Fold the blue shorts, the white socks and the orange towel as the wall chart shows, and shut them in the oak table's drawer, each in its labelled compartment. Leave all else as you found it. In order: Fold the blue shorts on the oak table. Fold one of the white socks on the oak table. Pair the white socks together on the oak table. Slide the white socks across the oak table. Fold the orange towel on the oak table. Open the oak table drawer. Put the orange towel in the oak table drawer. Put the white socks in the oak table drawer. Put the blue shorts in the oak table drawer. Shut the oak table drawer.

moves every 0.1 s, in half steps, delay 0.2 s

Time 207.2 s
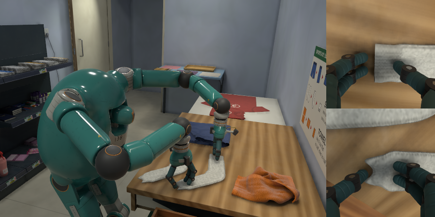C519 R521652467506600503587493549037t500472645i512527646m488527646e468597410 L565652522499600494484494401038t500528646i512473647m488473647e532579592

R502506501503500497500t500503501i500497501m500497501 L501502498495500502500t500496500i500504500m500504500
R505506502504500495500i500496501m500496501 L500502496488500501500t500495500i500505500m500505500
R507506503502500495500i500495500m500495500 L501502494488500501500t500495500
R508508506502500495500t500505500i500494500m500494500 L499504493t500495500i500504500m500504500
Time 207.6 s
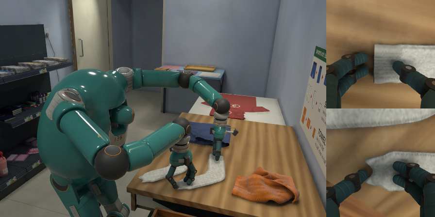C519 R521651467507600504587492548036t500472645i512526647m488526647e467597410 L565652522499600492484491402034t500526645i512474646m488475646e532579592

R509508504504500495500t500505500i500494500m500494500 L499504493495500502500t500495500i500504500m500504500
R507508503505500494500t500505500i500495500m500494500 L500504491493500501500t500495500i500504500m500504500
R507508503503500493500t500505500i500494500m500494500 L501504494493500501500t500495500i500504500m500504500
R509508504503500493500t500505500i500494500m500494500 L501502494492500503500t500495500i500504501m500504501
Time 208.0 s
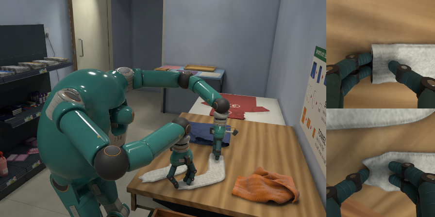C519 R522651468509599505587490548028t500474646i512519647m488519647e467597410 L565652520498599486484486402023t500520645i512480646m488479646e532580594

R509510504506500492500t500505500i500494500m500494500 L501502494490500502500t500495500i500504501
R507510503507500490500t500505500i500494500m500494500 L501504494490500502500t500495500i500504501m500504501
R505510502507500490500t500505500i500494499m500494499 L499504493490500502500t500495500i500505500m500505500
R505510502507500490500t500504500i500494499m500494499 L500504491490500502500t500495500i500505500m500505500
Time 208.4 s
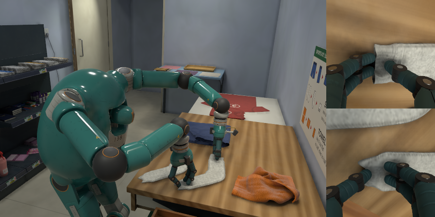C519 R523651469514599507586485548017t500478645i512512647m488512647e466598409 L565652519497598481484481403012t500513645i512484647m488484646e531581595

R505508502507500490500t500504501i500495500m500494500 Lt500495500i500505500m500505500
R504506502t500503501i500495500 L502500496t500495500i500504500m500504500
R504506502502500496500t500503501i500495500m500495500 Lt500495500i500504500m500504500
Rt500503501i500495500m500495500 Lt500495500i500504500m500504500
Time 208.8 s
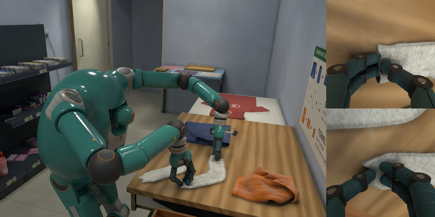C519 R524651469520597511585478547004t500485645i512506647m488505647e463599407 L565652518496597476485476404000t500507646i512491646m488490646e531582597

Rt500503501 Lt500496500i500504500m500504500
Rt500503501 Li500505500m500505500
Rt500504501 Li500505500m500505500
Rt500504500 Li500506499m500506499
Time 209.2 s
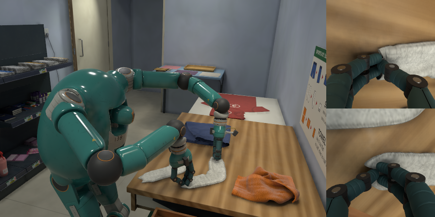C519 R524651469521597511585477547000t500489645i512501647m488501647e463599407 L565652518496597476485476404000t500503646i512494647m488494647e531582597

Rt500505500 Lt500492497i500505498m500505498
Rt500505500 L500502500t500483491i500512494m500511494
Rt500505500 Lt500475484i500519489m500518490
Rt500504498i500495498m500496498 Lt500475483i500520488m500519489
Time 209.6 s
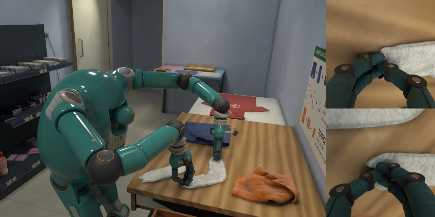C519 R524651469521597511585476547000t500493646i512502647m488501647e463599407 L565652518496597476485476404000t500502646i512496647m488497647e531582597

Rt500513493i500488494m500488494 Li500519489
Rt500522487i500481490m500482490 Lt500478485
Rt500523485i500480488m500481488 Lt500479486
Ri500481489m500482489
hold
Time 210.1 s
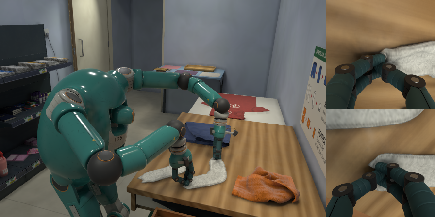C519 R525652469521597511585476547000t500498644i512500647m488499646e463599407 L565652518496597476485476404000t500499644i512499646m488498646e531582597

Rt500520487
R499500497t500514491i500488493m500490494 L500500500t500485489i500512493m500512493
R499498497t500489501i500513501m500515502 L500496500t500511500i500488501m500488501
R500496500t500461504i500541503m500543504 Lt500538504i500460503m500467503
Rt500454503i500547501m500548502 Lt500549502i500453501m500454501
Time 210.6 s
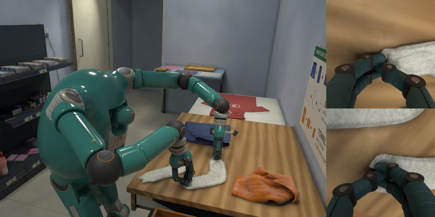C519 R524652469521597512585476547000t500498644i512500646m488498645e463599407 L565652518496597476485476404000t500500644i512498646m488498646e531582597

R500494500t500460501i500536500 L500494500i500464500
R496492498t500462496i500522497m500523497e500488496 L499490502t500522498i500472498m500473498
R499484497t500468495 L501482503i500480497m500480497
R500476500t500476495m500506499 L502472501i500485497m500490498
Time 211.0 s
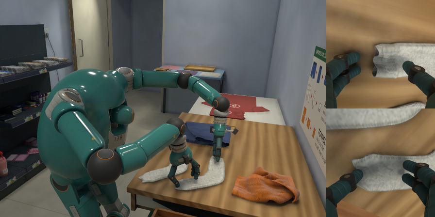C519 R525649469521597511585476547068t500460646i512545648m488544648e463598407 L565650518496597476484476404071t500546646i512458647m488458647e531581597

R502474501501492498500t500496500 L498474499502492501500i500499500m500499500e500478500
R504486502498478499500t500509503 L497486497504478502500i500505501m500504501
R504494502495468502500t500512503 L498496495505468504500
R505496502493464501500t500509502 L500498496505464504500i500504501
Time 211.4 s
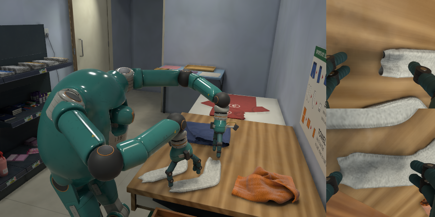C519 R525645469521597512583476551101t500435643i512553646m488552647e464595406 L565645518497597477489477403090t500552646i512443646m488445646e531578598

R507496503495464502500 L497498497505464504500
R505498502495466502500 L498496495505464502500m500501500
R505496502495466502500 L498496495505464502500
R505496502495466502500 L498498495505464504500
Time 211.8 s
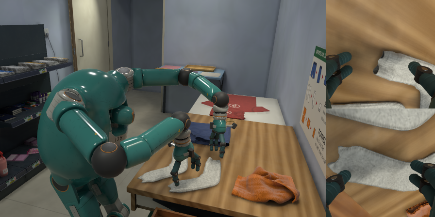C519 R526644470516598513567480572090t500445645i512553646m488553647e466593407 L564644517500598480515480403087t500552646i512448647m488448646e531576596

R505498502493466501500 L497498497505464504500
R505498502493466501500 L500496496505464504500
R505496502495464502500 L498496495505466504500
R505496502495464502500 L498498495505466502500
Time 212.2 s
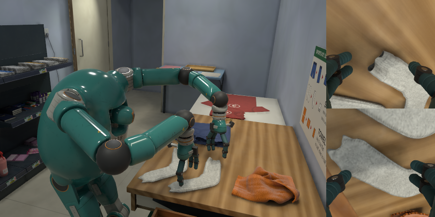C519 R527643470511599511547485587090t500446645i512553646m488553647e469592409 L564643516502599483541484410086t500552646i512449647m488449646e532575594

R505498504496466500500 L498498495505464502500
R506496505496466500500 L500496496505464504500
R505496502495466502500 L499496497505464504500
R505496502493466501500 L498496495505464502500
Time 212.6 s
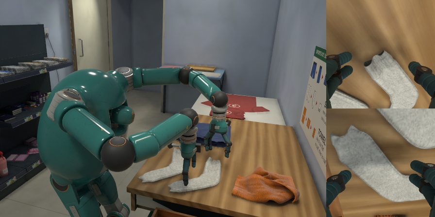C519 R528642471508599510522488597090t500446645i512553646m488553647e471591412 L564643515503599488564488424086t500552646i512449647m488449646e532573591

R505498502493466501500 L498498495505464502500
R505496502495466502500 L500498496505464504500
R505496502495466502500e512486512 L500496496505464504500
R505496504495466502500 L498496495505466504500
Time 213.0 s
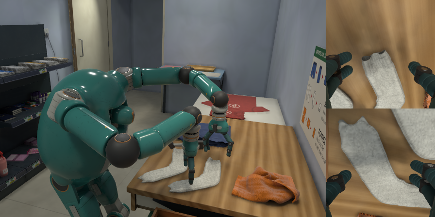C519 R529641471504600507497493600090t500446645i512553646m488553647e474590414 L563642514503600492582493443086t500552646i512449647m488449646e532572588

R505496504493464501500 L498496495505466504500
R505500504495464502500 L498500495505464504500
R507496503496466500500 L500496496505464502500
R505496502496466500500 L500496496505464502500
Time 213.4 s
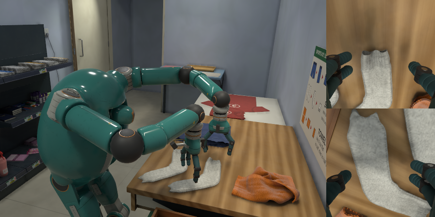C519 R530641472501600503471497596090t500446645i512553646m488553647e477587417 L563641513502600496594497467086t500552646i512449647m488449646e532571584

R504498502496474500500 L500496496504472502500
R502500501497488501500
hold
hold
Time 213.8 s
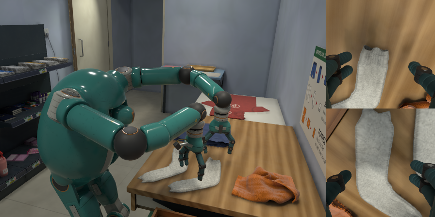C519 R531640473500600500451500587090t500446645i512553646m488553647e479586419 L563640512500600500599500489086t500552646i512449647m488449646e532571581

R489510491500506500500t500502500i500498500m500499500 L495512496501506503500t500498500i500502500m500502500
R476520480500512500500t500504500i500495500m500496500 L489522491501510503500t500495500i500504500m500505500
R469526475500514500500t500501500i500499500m500499500 L486528487500512500500t500498500i500502500m500502500e500508489
R470526478502514501500t500505500i500495500m500495500 L486526487500514500500t500495500i500504500m500505500e500506489
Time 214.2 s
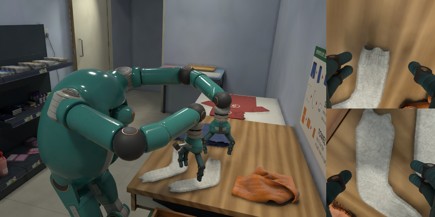C519 R529641471500600500454500589088t500447645i512552646m488552647e478587419 L562642512499600500599501486085t500551646i512450647m488449646e532571580

R470526478502514501500t500499500i500501500m500501500 L488526488499514502500t500501500i500499500m500499500
R472526479502514501500t500499500m500501500 L490526489499510502500i500499500m500499500
R484522486500508500500 L494522493500506500500
R494520495 L497520497
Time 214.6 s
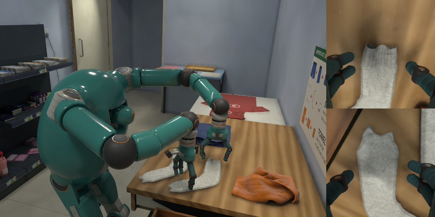C519 R523647466500600501463499593083t500449646i512549646m488550647e472590413 L560648509499600500597501477079t500548646i512452647m488452646e532573578

R500518500 L500520500
R502518501 L502518501
hold
L498504499
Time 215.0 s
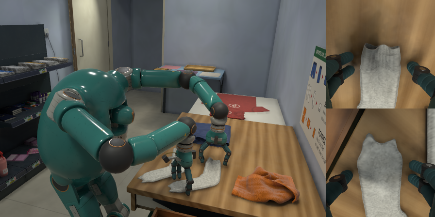C519 R522651465500600501465499594085t500448646i512551646m488551647e470592411 L559652508499600500597501475081t500550646i512451647m488451646e532576576

hold
hold
Rt500505500i500495500m500496500 Lt500495500i500504500m500505500
Rt500506500 Li500505500
Ri500495500m500496500 Lt500495500m500506500
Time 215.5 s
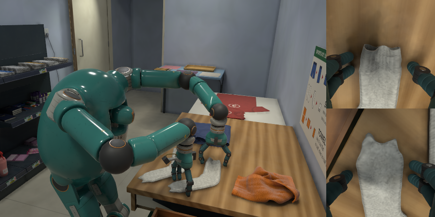C519 R522652465500600501465499594086t500448645i512551646m488551647e470593411 L559653508499600500597501475082t500550646i512451647m488451646e532576576

R499502502i500495500m500495500 Li500505500m500505500
Ri500495500m500495500 Lt500497500i500505500m500505500
Rt500503500i500495500m500495500 Lt500497500i500505500m500505500
Rt500504500i500495500m500495500 Lt500496500i500505500m500505500
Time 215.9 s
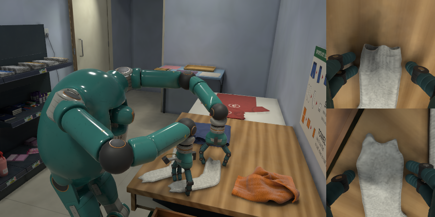C519 R522652465500600501465499594077t500452645i512545646m488546647e470593411 L559653508499600500597501475074t500547646i512455647m488458646e532576576

Rt500504500i500495500m500495500 Lt500495500i500505500m500505500
Rt500504500i500495500m500495500 Lt500495500i500505500m500505500
Rt500505500i500495500m500495500 Lt500495500i500505500m500505500
Rt500505500i500495500m500495500 Lt500495500i500505500m500505500
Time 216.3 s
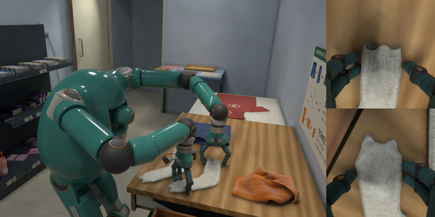C519 R522652465500600501465499594069t500454645i512539646m488542647e470593411 L559653508499600500597501475066t500544645i512459647m488463646e532576576

Rt500505500i500495500m500495500 Lt500495500i500505500m500505500
Rt500505500i500495500m500495500 Lt500495500i500505500m500505500
Rt500505500i500495500m500495500 Lt500495500i500505500m500505500
Rt500505500i500495500m500495500 Lt500495500i500505500m500505500
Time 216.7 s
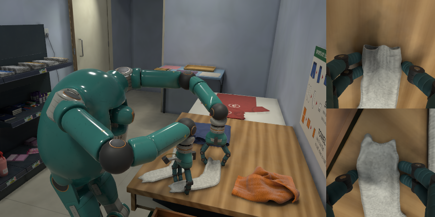C519 R522652465500600501465499594060t500458645i512533646m488537647e470593411 L559653508499600500597501475057t500540645i512464647m488469646e532576576

Rt500505500i500495500m500495500 Lt500495500i500505500m500505500
Rt500505500i500495500m500495500 Lt500495500i500505500m500505500
Rt500505500i500495500m500495500 Lt500495500i500505500m500505500
Rt500505500i500495500m500495500 Lt500495500i500505500m500505500
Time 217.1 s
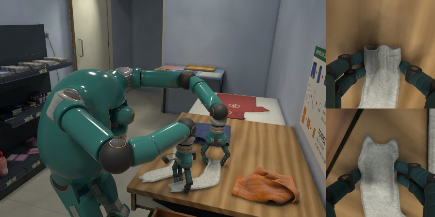C519 R522652465500600501465499594051t500462645i512528646m488532647e470593411 L559652508499600500597501475047t500536646i512469647m488475646e532576576

Rt500505500i500495500m500495500 Lt500495500i500505500m500505500
Rt500505500i500495500m500495500 L499502502t500495500i500505500m500505500
Rt500505500i500495500m500495500 Lt500495500i500505500m500505500
Rt500505500i500495500m500495500 Lt500494500i500505500m500505500
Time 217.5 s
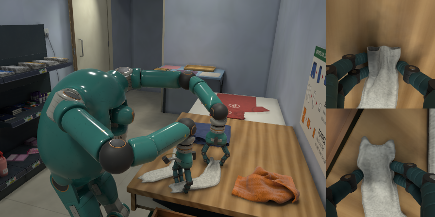C519 R522652465500600501465499594042t500466645i512522646m488527647e470592411 L559652508499600500597501475038t500533646i512475647m488480646e532576576

Rt500505500i500495500m500495500 Lt500494500i500505500m500505500
Rt500505500i500495500m500495500 Lt500494500i500505500m500505500
Rt500505500i500495500m500495500 Lt500494500i500505500m500505500
Rt500505500i500495500m500495500 Lt500494500i500505500m500505500
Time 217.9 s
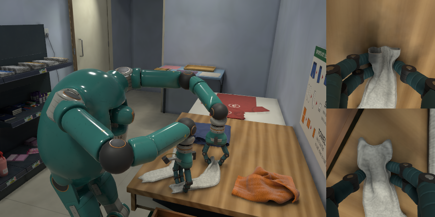C519 R522652465500600500465500594032t500469646i512516647m488521647e470592411 L559652508499600500597501475027t500528646i512481647m488486647e532576577

Rt500505500i500495500m500495500 Lt500494500i500505500m500505500
Rt500505500i500495500m500495500 Lt500494500i500505500m500505500
Rt500505500i500495500m500494500 Lt500494500i500505500m500505500
Rt500506500i500495500m500494500 Lt500493500i500505500m500506500
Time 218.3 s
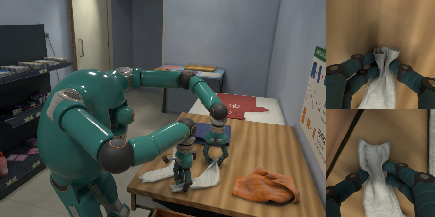C519 R522652465500600500465500594023t500473646i512511647m488515647e470592411 L559652508499600500597501475016t500522646i512486647m488492647e532576577

Rt500506500i500495500m500494500 Lt500493500i500505500m500506500
Rt500506500i500494500m500494500 Lt500493499i500506499
Rt500506500m500494500 Lt500493499i500506500
Rt500506499m500494499 Lt500492499i500505500
